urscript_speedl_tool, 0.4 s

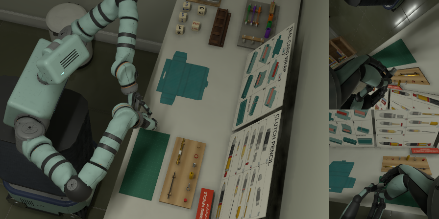R -25 1607 980, -1 69 72, 78 46 -43, 23, tips 12 21 104, 17 57 105, 4 57 105. L -30 1627 1004, 83 42 -37, 56 -64 52, 10, tips 12 -27 105, 18 -50 105, 3 -50 105. Base. Camera 1777, 2 84 54, 100 -2 0

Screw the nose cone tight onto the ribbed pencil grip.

speedl(in_tool([0.000, 0.000, 0.000, 0.00, 0.00, 0.00]), a=5) # right
rq_move(212) # right
set_thumb([0.000, 0.012, 0.000]) # right
set_index([0.000, -0.012, 0.000]) # right
set_middle([0.000, -0.013, 0.000]) # right
speedl(in_tool([0.000, 0.000, 0.000, 0.00, 0.00, 0.00]), a=5) # left
rq_move(255) # left
set_thumb([0.000, 0.000, 0.000]) # left
set_index([0.000, 0.000, 0.000]) # left
set_middle([0.000, 0.000, 0.000]) # left
set_base([0.000, 0.000, 0.000])
